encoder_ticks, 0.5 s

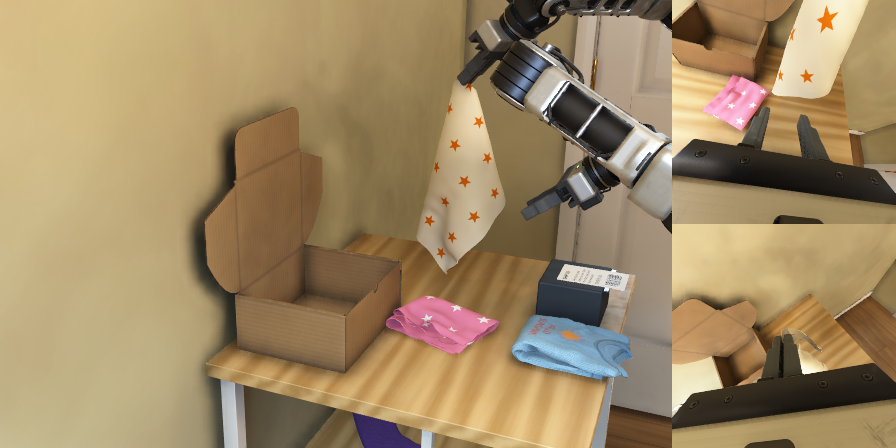R joints 134 5 -104 77 -87 76 79, 535 38 414, 70 2 -71, -8 -99 -10, 2. L joints 117 2 -110 123 67 -99 138, 398 20 198, 76 24 -60, 31 -95 1, 39. Torso joints 360. Base. Camera -257 1237 652, 64 -69 -34, -74 -68 0
3571,2101,870,2923,1058,2908,2947,2,3376,2065,798,3443,2806,924,3618,39,360,0,0,2048

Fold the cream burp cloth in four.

3573,2043,854,2853,1065,2955,2999,0,3374,1981,792,3382,2797,886,3632,39,360,0,0,2048
